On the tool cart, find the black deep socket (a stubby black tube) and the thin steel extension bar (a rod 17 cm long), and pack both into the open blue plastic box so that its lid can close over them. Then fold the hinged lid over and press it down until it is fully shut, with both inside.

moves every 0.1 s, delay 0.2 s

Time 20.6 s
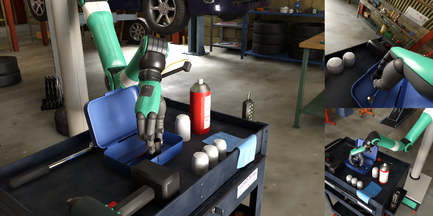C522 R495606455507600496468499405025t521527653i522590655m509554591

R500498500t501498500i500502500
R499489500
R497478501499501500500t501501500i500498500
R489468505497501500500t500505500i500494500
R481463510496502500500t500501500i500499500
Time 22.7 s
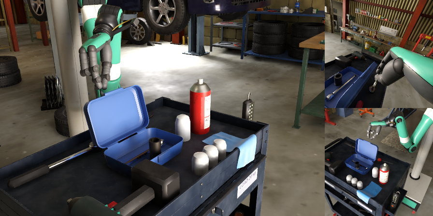C522 R456572484512590458451469418000t522546653i525569655m509554593

R500502500t500504500
R500513500t500501500
R501522499501500500500t500506498i501492498m500500499
R508523493502500500500t500503499i501495499m500500496
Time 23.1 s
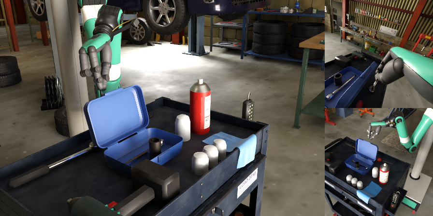C522 R456572484512590458451469418000t522548653i525566655m509554593

R517517486503500501500
R525504480504500502500t500503499i500496499m500500496
R530491477505500501500t500504499i500498499m500500497
R532489475506500502500i500498499m500500499
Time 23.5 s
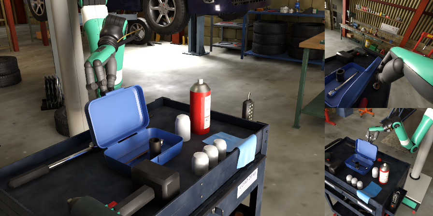C522 R461581480511592462452472417000t521548653i526564655m509554589

R533493474507499502500m500500499
R533500473508499502500
R533506473508500502500m500500499
R532512475508500502500m500500499
